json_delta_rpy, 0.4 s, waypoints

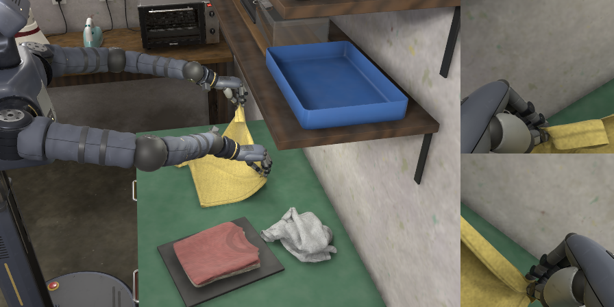R 753 -56 904, 37 0 -93, 93 0 37, 0, tips 14 39 125, 22 52 126, 2 52 127, -12 47 122, -28 49 109. L 752 252 992, 37 0 -93, -93 0 -37, 0, tips 14 -39 125, 22 -50 126, 4 -50 125, -12 -47 122, -27 -49 109. Base. Camera 389 -1311 1856, 16 81 -56, 98 -21 -2

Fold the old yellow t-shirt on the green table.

{"right": {"position": {"x": 28.2, "y": 0.2, "z": -29.4}, "rotation": {"roll": 0.0, "pitch": -0.3, "yaw": 0.0}, "thumb": {"thumb_x": 5.3, "thumb_y": 34.1, "thumb_z": -17.0}, "index": {"index_x": -3.6, "index_y": -22.9, "index_z": -11.0}, "middle": {"middle_x": 2.4, "middle_y": -10.6, "middle_z": -5.9}, "ring": {"ring_x": 0.0, "ring_y": 0.7, "ring_z": -0.1}, "little": {"little_x": 0.2, "little_y": 0.5, "little_z": 0.0}}, "left": {"position": {"x": 27.5, "y": 0.5, "z": -29.2}, "rotation": {"roll": 0.1, "pitch": -0.1, "yaw": 0.1}, "thumb": {"thumb_x": 5.5, "thumb_y": -35.8, "thumb_z": -17.7}, "index": {"index_x": -2.9, "index_y": 19.3, "index_z": -8.5}, "middle": {"middle_x": 0.4, "middle_y": 7.9, "middle_z": -4.2}, "ring": {"ring_x": 0.0, "ring_y": -0.6, "ring_z": -0.1}, "little": {"little_x": 0.1, "little_y": 0.0, "little_z": 0.0}}}
